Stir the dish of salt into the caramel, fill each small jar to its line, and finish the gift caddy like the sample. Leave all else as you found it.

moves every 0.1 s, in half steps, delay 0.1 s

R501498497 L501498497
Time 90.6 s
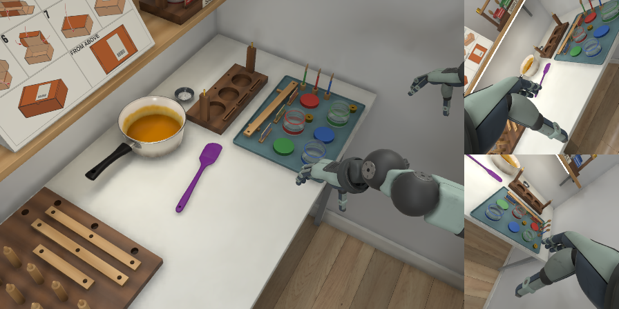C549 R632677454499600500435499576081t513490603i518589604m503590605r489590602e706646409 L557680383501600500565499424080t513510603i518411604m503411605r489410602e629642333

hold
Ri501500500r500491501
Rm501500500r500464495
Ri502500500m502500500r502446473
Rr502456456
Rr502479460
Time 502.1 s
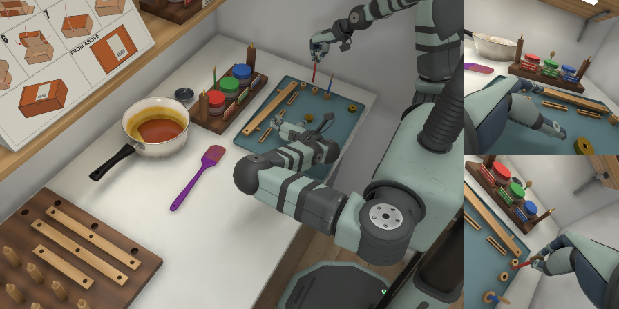C549 R575704533499600500415499553000t512533605i514545606m505537555r492533550e617609476 L555728487511539591599500488078t512507604i519418606m506414605r492466555e520687399

R411446507504482507500
R409444507504482507500
R411442507504482507500m500501499r500501499
R410444505501484506500
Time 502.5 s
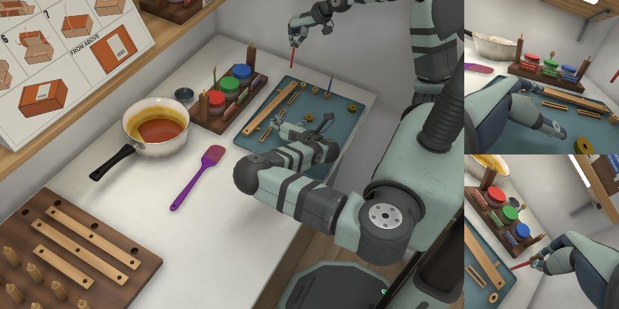C549 R556692535494600502409494541000t512533605i514545606m505537553r491534548e613609475 L555728488511539591599500488078t512507604i519418606m506414605r492466555e520688399

R409448503501484506500
R407462495503490505500
R403484483
R400506469500504500500
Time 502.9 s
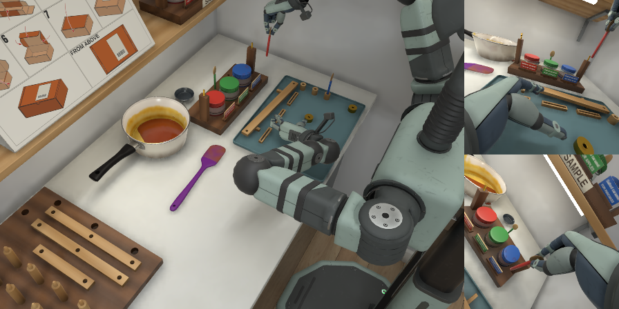C549 R533682536490600502405490531000t512533605i514545606m505538553r491535548e607613479 L555728488511539591599500488078t512507604i519418606m506414605r492466555e520688399

R404524460498510496500
R410532457498512496500
R410536455500514496500
R411536456500514496500
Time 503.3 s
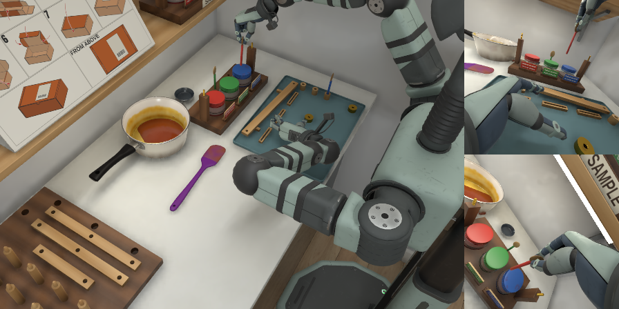C549 R515686529493600501407493536000t512533605i514545606m505538553r491535548e594620476 L555728487511539591599500488078t512507604i519418606m506414605r492466555e520688399

R410536455498514496500
R410536455498514496500
R410536455500514496500
R418538460500512496500
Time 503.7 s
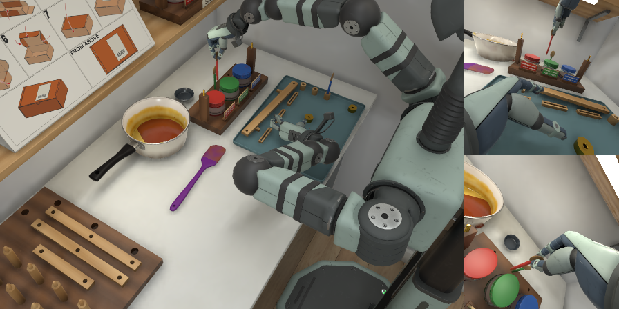C549 R493696518497600500412497547000t512533605i514545606m505538553r491535548e580630473 L555728487511539591599500488078t512507604i519418606m506414605r492466555e520688399

R433542468498510496500
R456544476499506498500
R483536489
R501522497
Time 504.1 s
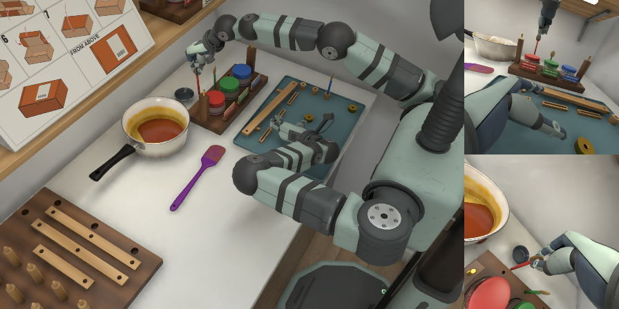C549 R480705512500600500415500552000t512533605i514545606m505538553r491535548e570647471 L555728487511539591599500488078t512507604i519418606m506414605r492466555e520688399

R505510497501500502500
Rt503510497i501490497r500501499
hold
hold
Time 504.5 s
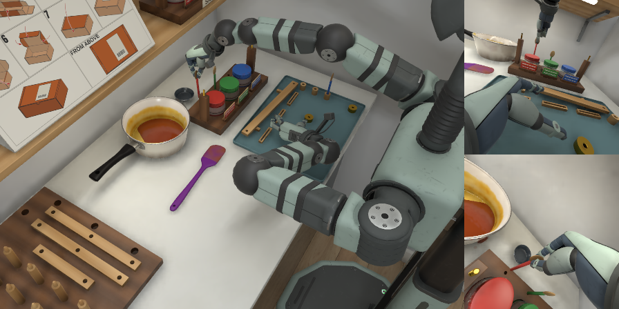C549 R480707512499600500415499552000t512533605i514545606m505538553r491535547e569648471 L555728487512539591599500488078t512507604i519418606m506414605r492466555e520688399

hold
hold
R506498499
hold
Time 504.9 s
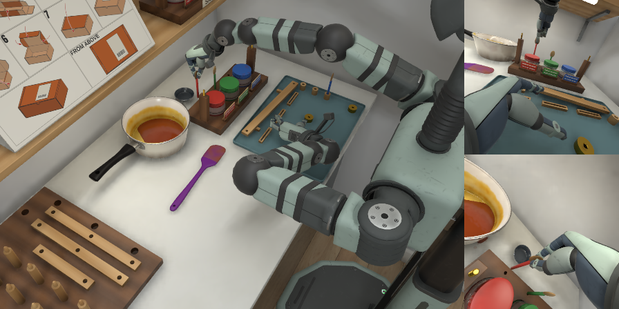C549 R480707512499600500415499552000t513532605i514544606m505538553r491536547e569648471 L555728487511539591599500488078t512507604i519418606m506414605r492466555e520688399

R505498497
hold
hold
R506500494
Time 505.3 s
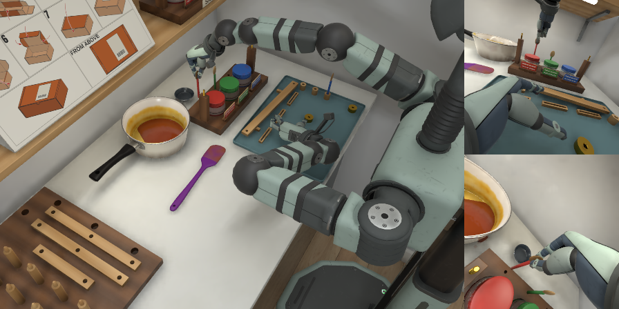C549 R481707512499600500415499552000t513532605i514544606m505538553r491536547e569647471 L555728487511539591599500488078t512507604i519418606m506414605r492466555e520688399

R509504491
R511508490
R511508490
hold
